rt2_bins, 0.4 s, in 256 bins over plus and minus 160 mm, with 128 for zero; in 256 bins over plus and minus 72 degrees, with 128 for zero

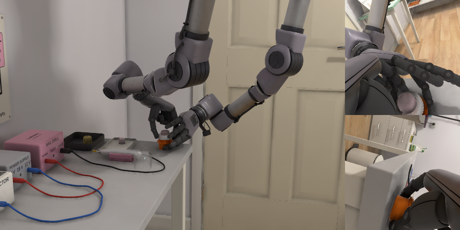R 353 72 17, 55 73 -41, -78 62 4, 68, tips 20 36 125, 24 86 126, 5 153 102, -20 145 97, -43 116 92. L 345 75 47, -18 8 -98, 40 92 0, 24, tips 14 -19 124, 23 -71 125, 5 -44 65, -12 -41 58, -27 -38 53. Base. Camera -679 1114 455, 67 -70 -23, -72 -69 0

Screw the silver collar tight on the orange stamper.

0 128 128 128 128 128 128 114 128 128 128 128 128 128 128 128 128 128 128 128 128 128 128 127 127 128 128 128 108 231 128 128 128 128 128 128 128 127 127 128 127 127 128 127 127 128 128 128
